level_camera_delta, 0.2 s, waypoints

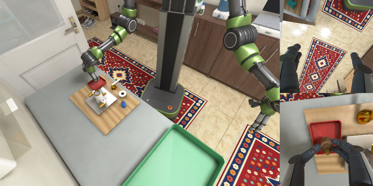R -384 745 706, 0 100 0, 73 0 -68, 26, tips 0 -22 145, 12 22 147, -12 21 146. L 567 688 329, 0 100 0, 41 0 91, 126, tips 0 75 145, 12 -74 147, -12 -74 147. Base. Camera 828, -4 80 60, 100 5 0

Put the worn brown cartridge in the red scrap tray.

R499524499500500500485t500507498i500491498m500495499 L500500500 B500500500
